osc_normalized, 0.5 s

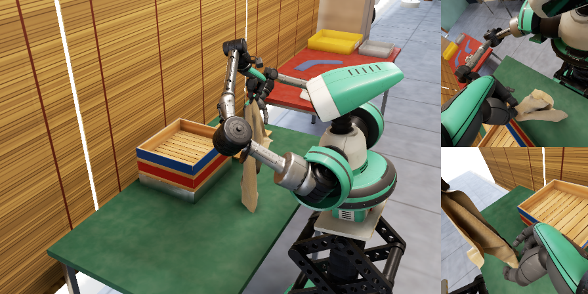R 406 -93 295, -59 52 -62, 75 63 -19, 28, tips 15 17 124, 15 77 125, 7 43 74, -10 40 66, -21 39 59. L 376 13 438, 4 14 -99, 36 92 15, 0, tips 7 -45 123, 18 -47 124, 6 -45 63, -10 -43 56, -22 -42 51. Base. Camera -245 1289 1095, 44 -74 -51, -86 -51 -1

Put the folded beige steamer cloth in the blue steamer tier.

[-0.181, 0.041, -0.019, 0.071, 0.230, -0.378, 0.42, 0.000, 0.000, 0.000, 0.000, 0.000, 0.000, 0.000, 0.000, 0.000, 0.000, 0.000, 0.000, 0.000, 0.000, 0.000, 0.000, 0.000, 0.000, 0.000, 0.000, 0.000, 0.99, 0.000, 0.000, 0.000, 0.000, 0.000, 0.000, 0.000, 0.000, 0.000, 0.000, 0.000, 0.000, 0.000, 0.000, 0.000, 0.000, 0.000, 0.000]
